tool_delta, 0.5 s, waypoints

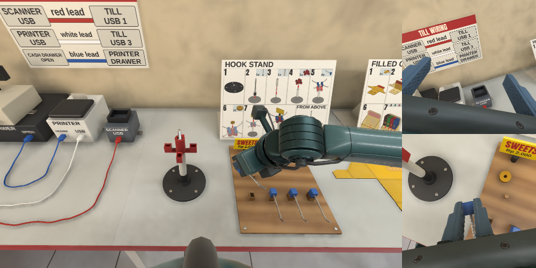R 104 389 320, -26 85 46, 87 -1 50, 15. L -362 94 275, 18 7 98, 88 44 -19, 110. Base. Head 0 42. Camera 540, 0 67 74, 100 0 0

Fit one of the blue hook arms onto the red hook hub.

R572457481539500439485 L500500500 B500500500 E501500
